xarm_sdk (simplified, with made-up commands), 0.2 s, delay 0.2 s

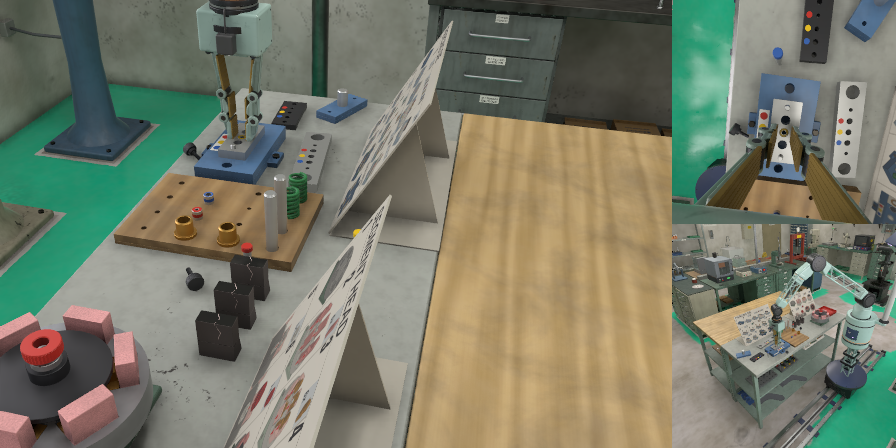R 795 -394 922, 0 0 -100, 1 -100 0, 26. Base. Camera -358 -855 1515, 81 18 -56, 23 -97 2
arm.set_servo_cartesian([794.7, -393.8, 921.9, -179.9, 0.1, 0.4])
arm.set_gripper_position(125)
base.move(0.0, 0.0, 0.0)

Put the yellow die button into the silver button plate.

arm.set_servo_cartesian([780.9, -394.5, 942.7, -179.9, 0.1, 0.4])
arm.set_gripper_position(174)
